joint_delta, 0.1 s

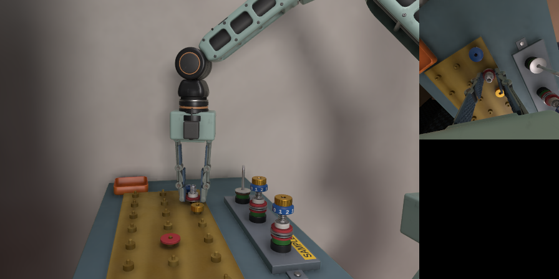R joints 47 36 18 93 -13 53 -100, 468 -300 890, 0 -1 -100, -97 25 0, 33. Torso joints 304. Base. Camera 568 377 1125, -19 -97 -17, -98 20 1

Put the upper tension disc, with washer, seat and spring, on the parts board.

R500500500500500500500513 B500500500
